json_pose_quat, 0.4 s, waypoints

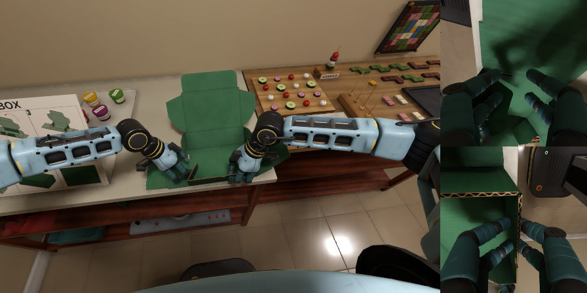R 393 -97 47, -6 31 -95, -100 -2 5, 0, tips 18 -9 129, 19 4 129, -19 7 130, -19 -6 130. L 449 73 38, 3 -42 -91, 97 23 -8, 32, tips 19 24 131, 19 -24 131, -19 -24 131, -19 24 131. Base. Head -7 55. Camera 122 -9 604, 58 -7 -81, -13 -99 0
{"right": {"position": [0.393, -0.097, 0.047], "rotation": [0.091, -0.702, 0.695, 0.129], "gripper": 0.000, "thumb": [0.018, -0.009, 0.129], "index": [0.019, 0.004, 0.129], "middle": [-0.019, 0.007, 0.130], "ring": [-0.019, -0.006, 0.130]}, "left": {"position": [0.449, 0.073, 0.038], "rotation": [0.143, 0.600, 0.770, -0.163], "gripper": 0.032, "thumb": [0.019, 0.024, 0.131], "index": [0.019, -0.024, 0.131], "middle": [-0.019, -0.024, 0.131], "ring": [-0.019, 0.024, 0.131]}, "base": [0.000, 0.000, 0.000], "head": [-0.129, 0.952]}

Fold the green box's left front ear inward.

{"right": {"position": [0.393, -0.097, 0.037], "rotation": [0.086, -0.700, 0.697, 0.132], "thumb": [0.019, 0.014, 0.116], "index": [0.019, -0.027, 0.105], "middle": [-0.019, -0.027, 0.105], "ring": [-0.019, 0.027, 0.105]}, "left": {"position": [0.439, 0.040, 0.034], "rotation": [0.124, 0.649, 0.728, -0.183], "middle": [-0.019, -0.025, 0.131]}}
